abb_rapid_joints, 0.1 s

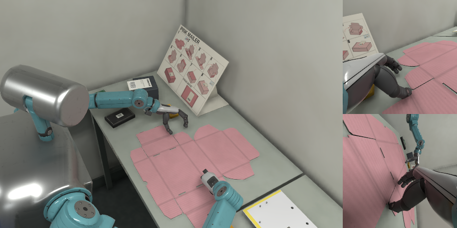R joints 61 43 -57 84 101 -50 -84, 592 -151 21, 45 22 -87, -11 98 19, 59, tips 12 10 125, 21 84 125, 4 84 125. L joints 51 43 -45 89 57 -40 33, 633 191 22, 14 -49 -86, -98 8 -20, 59, tips 15 -10 124, 21 -84 125, 4 -84 125. Torso joints 244. Base. Camera 88 -707 1037, 37 65 -66, 87 -49 0
T_ROB_R: MoveAbsJ [61.5,42.6,-56.7,84.4,100.9,-49.6,-84.4], vmax, fine, tool0;
T_ROB_R: g_MoveTo 59.0;
T_ROB_R: Set_thumb [12.2,10.1,124.7];
T_ROB_R: Set_index [21.1,84.2,125.4];
T_ROB_R: Set_middle [4.2,84.1,125.3];
T_ROB_L: MoveAbsJ [50.5,42.6,-44.7,89.5,56.8,-39.6,32.6], vmax, fine, tool0;
T_ROB_L: g_MoveTo 59.3;
T_ROB_L: Set_thumb [15.5,-9.9,123.8];
T_ROB_L: Set_index [21.0,-84.3,125.1];
T_ROB_L: Set_middle [4.2,-84.1,125.2];
Set_torso [244.4];
Set_base [0.0,0.0,0.0];

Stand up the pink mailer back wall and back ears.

T_ROB_R: MoveAbsJ [61.0,42.5,-56.6,84.2,101.5,-49.7,-84.9], vmax, fine, tool0;
T_ROB_R: g_MoveTo 60.3;
T_ROB_R: Set_thumb [16.9,9.4,124.2];
T_ROB_R: Set_index [21.0,84.5,125.9];
T_ROB_R: Set_middle [4.1,83.6,124.8];
T_ROB_L: MoveAbsJ [50.2,42.6,-44.8,89.6,56.3,-39.4,32.6], vmax, fine, tool0;
T_ROB_L: g_MoveTo 63.8;
T_ROB_L: Set_thumb [12.9,-5.0,123.5];
T_ROB_L: Set_index [21.0,-84.0,125.4];
T_ROB_L: Set_middle [4.2,-84.0,125.3];
Set_base [-37.6,0.0,-0.1];
